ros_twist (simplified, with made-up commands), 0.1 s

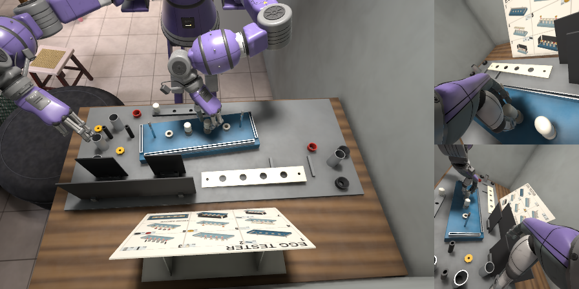R 593 -317 233, 0 0 -100, 53 85 0, 96, tips 15 -12 123, 23 106 124, 6 106 125, -10 40 66. L 504 60 104, 0 -1 -100, -60 -80 1, 30, tips 15 -24 124, 24 -69 125, 6 -70 125, -10 -40 66. Base. Camera 989 58 797, -49 4 -87, 6 100 1

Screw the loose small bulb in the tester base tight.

right_twist: {linear: {x: 0.000, y: 0.000, z: 0.000}, angular: {x: 0.00, y: 0.00, z: 0.00}}
right_gripper: {position: 0.096}
right_thumb: {thumb_x: 0.000, thumb_y: 0.000, thumb_z: 0.000}
right_index: {index_x: 0.000, index_y: 0.000, index_z: 0.000}
right_middle: {middle_x: 0.000, middle_y: 0.000, middle_z: 0.000}
right_ring: {ring_x: 0.000, ring_y: 0.000, ring_z: 0.000}
left_twist: {linear: {x: 0.007, y: 0.001, z: 0.002}, angular: {x: 0.04, y: -0.04, z: 1.88}}
left_gripper: {position: 0.029}
left_thumb: {thumb_x: 0.000, thumb_y: 0.000, thumb_z: 0.000}
left_index: {index_x: 0.000, index_y: 0.010, index_z: 0.000}
left_middle: {middle_x: 0.000, middle_y: 0.011, middle_z: 0.000}
left_ring: {ring_x: 0.000, ring_y: 0.000, ring_z: 0.000}
cmd_vel: {linear: {x: 0.000, y: 0.000}, angular: {z: 0.00}}
